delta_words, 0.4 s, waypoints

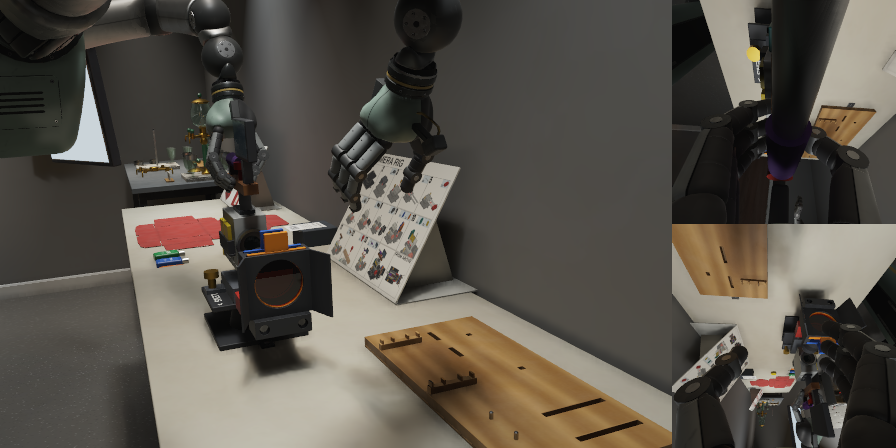R 52 129 822, -24 88 41, -86 0 -50, 80, tips 0 -50 145, 23 48 147, 0 48 147, -23 48 146. L -183 148 1103, 11 94 -31, 94 1 34, 19, tips 0 19 144, 23 -17 147, 0 -17 147, -23 -18 146. Base. Camera 406, -1 21 98, 100 5 0

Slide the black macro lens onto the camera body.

R right 0 tipaway 0 close 1t500500500i500500500m500500500r500499500 L up 3 near 1 tipaway 0 close 15t500461476i500524489m500525489r500524489 B500500500
